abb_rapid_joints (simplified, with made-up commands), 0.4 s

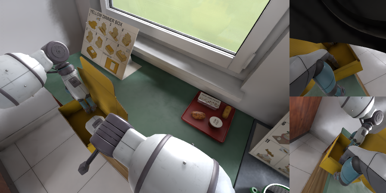R joints 111 10 -94 89 62 -50 16, 708 266 806, 12 -5 -99, 37 93 0, 3, tips 23 45 152, 28 68 154, 7 70 153. L joints 93 46 -51 56 95 -97 -97, 805 466 798, 3 10 -99, 21 97 11, 76, tips 21 -9 153, 29 -105 155, 6 -106 155. Torso joints 371. Base. Camera 551 49 1347, 61 23 -76, 42 -91 6
T_ROB_R: MoveAbsJ [110.7,10.3,-93.8,89.4,62.4,-50.1,15.9], v10, fine, tool0;
T_ROB_R: g_MoveTo 3.3;
T_ROB_R: Set_thumb [22.8,45.1,151.5];
T_ROB_R: Set_index [27.9,67.9,153.5];
T_ROB_R: Set_middle [6.8,69.6,153.1];
T_ROB_L: MoveAbsJ [93.0,46.2,-50.9,55.7,94.9,-96.9,-97.3], v10, fine, tool0;
T_ROB_L: g_MoveTo 75.9;
T_ROB_L: Set_thumb [20.9,-9.2,153.2];
T_ROB_L: Set_index [29.2,-104.7,154.7];
T_ROB_L: Set_middle [6.3,-106.3,154.7];
Set_torso [370.5];
Set_base [0.0,0.0,0.0];

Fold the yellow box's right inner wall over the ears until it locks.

T_ROB_R: MoveAbsJ [111.9,8.3,-98.6,94.5,40.4,-56.6,25.7], v60, fine, tool0;
T_ROB_R: g_MoveTo 0.0;
T_ROB_R: Set_thumb [25.8,74.4,139.0];
T_ROB_R: Set_index [28.7,48.3,145.0];
T_ROB_R: Set_middle [6.9,61.3,149.4];
T_ROB_L: MoveAbsJ [92.8,46.0,-51.6,55.7,93.7,-96.4,-97.8], v20, fine, tool0;
T_ROB_L: g_MoveTo 76.8;
T_ROB_L: Set_thumb [21.0,-9.4,153.3];
T_ROB_L: Set_index [32.1,-107.6,155.0];
T_ROB_L: Set_middle [5.3,-106.2,154.6];
Set_torso [369.5];
Set_base [-0.1,-0.1,0.0];
